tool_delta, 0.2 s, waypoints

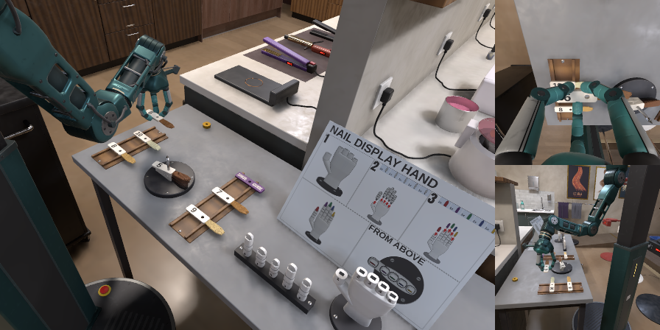R -249 585 903, 0 100 1, 32 0 -95, 22, tips 0 -15 154, 13 7 154, -24 14 154. Base. Camera 701, 5 66 75, 100 -8 0

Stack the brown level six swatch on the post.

R501549494499499501485t500504499i497498499m518490492 B500500500
